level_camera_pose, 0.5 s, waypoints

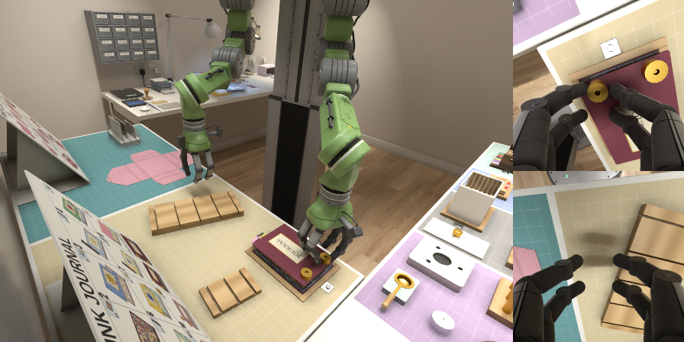R -160 445 750, 0 100 0, 62 0 -78, 34, tips 18 -25 147, 18 25 147, -18 25 146, -18 -25 147. L 174 473 474, 0 100 0, -94 0 -33, 24, tips 18 20 146, 18 -20 147, -18 -21 146, -18 22 146. Base. Camera 518, 2 49 87, 100 -5 0
R460611438500600500562500422034t500500500i500500500m500500500r500500500 L543618368500600500406500467024t500500500i500500500m500500500r500500500 B500500500

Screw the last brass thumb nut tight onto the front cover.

R460611438500600500562500422035t500499500i500500499r500501500 L544618368500600500400500493005t500493498i500510497m500510497r500489497 B500501500
